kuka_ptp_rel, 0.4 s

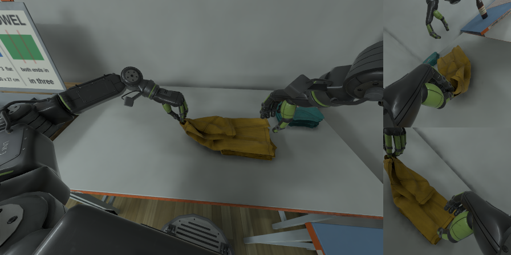R joints 102 51 -76 122 -99 82 -130, 430 -135 187, -1 0 -100, 92 39 -1, 44, tips 15 17 125, 21 76 125, 4 77 125, -12 76 121, -28 79 109. L joints 79 62 -75 102 128 -57 -54, 455 164 103, 5 -32 -94, -15 93 -33, 0, tips 15 -38 124, 22 -49 125, 4 -46 125, -12 -47 122, -28 -49 110. Torso joints 292. Base. Camera 99 22 460, 65 18 -73, 27 -96 0

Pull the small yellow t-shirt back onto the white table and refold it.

R: GRIP(44.2)
L: PTP_REL {A1 -4.50, A2 1.35, A3 0.47, A4 -0.76, A5 1.37, A6 1.35, A7 -5.32}
